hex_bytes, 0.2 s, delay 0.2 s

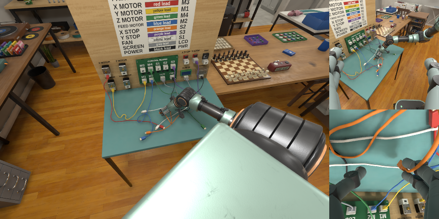R 18 686 543, -36 86 37, -79 -7 -60, 57, tips 0 -38 145, 12 36 147, -12 36 147. L -351 192 114, 70 29 65, 68 0 -73, 126, tips 0 75 145, 12 -74 147, -12 -74 147. Base. Camera 746, 0 78 62, 100 0 0

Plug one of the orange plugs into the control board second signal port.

7F87D386488C92C79D89B800800800800800800800800800800800800800800800000800800800800800800800800800800800800
